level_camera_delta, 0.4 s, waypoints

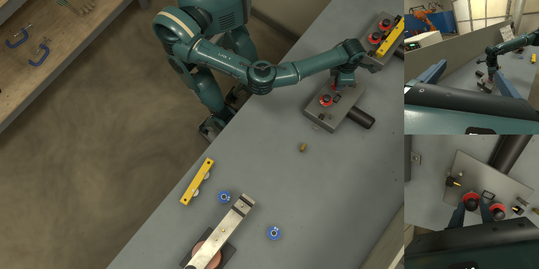R 343 1348 702, -1 100 0, -4 0 -100, 32. L 435 1063 958, 8 16 -98, -94 34 -2, 110. Base. Camera 1438, -10 93 36, 99 11 0

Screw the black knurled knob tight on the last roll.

R500500500501396500500
